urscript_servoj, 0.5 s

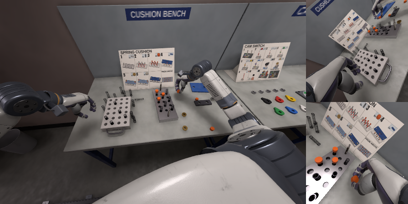R joints 15 51 2 106 52 -86 20, 517 -410 106, -11 13 -98, 99 -10 -13, 15, tips 15 31 124, 24 61 125, 7 61 126, -10 43 56, -22 42 51. L joints 65 51 -58 121 71 -73 18, 493 127 192, 0 0 -100, -70 72 0, 25, tips 15 -27 124, 24 -67 125, 6 -67 126, -10 -40 66, -21 -39 59. Torso joints 719. Base. Camera 121 -32 587, 59 -27 -76, -41 -91 0
servoj([0.2680, 0.8879, 0.0262, 1.8521, 0.9052, -1.5026, 0.3573]) # right
rq_move(215) # right
set_thumb([0.015, 0.031, 0.124]) # right
set_index([0.024, 0.061, 0.125]) # right
set_middle([0.007, 0.061, 0.126]) # right
set_ring([-0.010, 0.043, 0.056]) # right
set_little([-0.022, 0.042, 0.051]) # right
servoj([1.1304, 0.8895, -1.0118, 2.1046, 1.2399, -1.2681, 0.3142]) # left
rq_move(188) # left
set_thumb([0.015, -0.027, 0.124]) # left
set_index([0.024, -0.067, 0.125]) # left
set_middle([0.006, -0.067, 0.126]) # left
set_ring([-0.010, -0.040, 0.066]) # left
set_little([-0.021, -0.039, 0.059]) # left
set_torso([0.719])
set_base([0.000, 0.000, 0.0000])

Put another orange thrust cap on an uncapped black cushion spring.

servoj([0.5606, 0.7345, -0.2029, 1.6229, 0.7915, -1.5136, 0.3824]) # right
rq_move(254) # right
set_thumb([0.016, 0.046, 0.120]) # right
set_index([0.022, 0.055, 0.123]) # right
set_middle([0.006, 0.053, 0.123]) # right
servoj([1.1297, 0.8902, -1.0111, 2.1065, 1.2399, -1.2671, 0.3156]) # left
rq_move(187) # left
set_base([0.000, 0.000, -0.0002])
